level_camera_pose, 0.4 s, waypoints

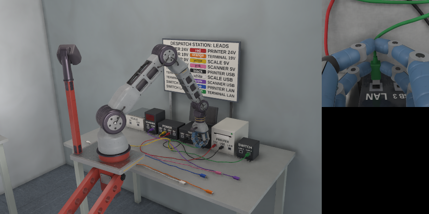R 201 814 1726, 0 100 0, -79 0 61, 0, tips 18 -5 145, 18 5 145, -18 12 146, -18 -13 146. Base. Camera 1661, -1 31 95, 100 4 0
R550703682500600500421500561000t500500500i500500500m500500500r500500500 B500500500

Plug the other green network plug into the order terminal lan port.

R553703685499600500421499561000t500512494i500483490m500477488r500524489
